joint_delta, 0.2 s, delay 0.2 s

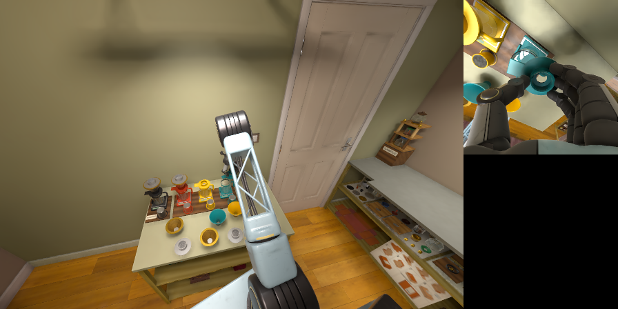R joints 9 51 -14 81 15 49 44, 810 -237 208, 1 1 -100, 31 -95 0, 46, tips 0 -33 176, 30 25 177, 0 36 179, -30 25 177. Torso joints 631. Base. Camera 18 163 999, 73 -38 -58, -46 -89 0

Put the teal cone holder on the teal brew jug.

R454506475524534476624485t500504499i500501500m500491498r500501500 B500500500
